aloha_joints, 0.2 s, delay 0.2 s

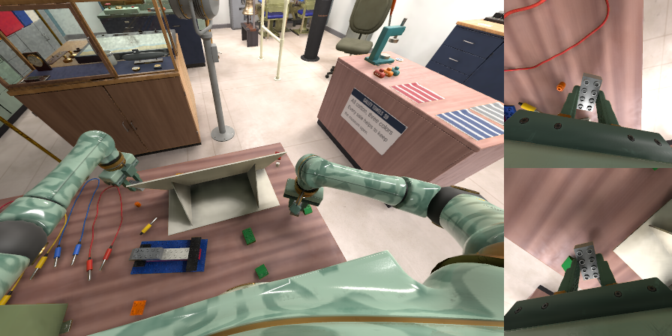R joints 35 50 -59 119 86 -109 -56, 349 -231 54, 0 0 -100, 52 86 0, 30. L joints 56 29 -45 53 84 -106 -69, 571 345 60, -1 0 -100, 92 -40 -1, 30. Torso joints 384. Base. Camera 128 -15 613, 60 -14 -79, -23 -97 0
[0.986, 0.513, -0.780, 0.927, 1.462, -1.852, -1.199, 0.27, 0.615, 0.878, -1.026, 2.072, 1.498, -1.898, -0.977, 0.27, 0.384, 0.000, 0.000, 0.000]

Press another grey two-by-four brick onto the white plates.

[0.985, 0.513, -0.780, 0.929, 1.461, -1.850, -1.198, 0.19, 0.615, 0.878, -1.025, 2.071, 1.497, -1.897, -0.979, 0.01, 0.384, -0.057, -0.047, 0.161]
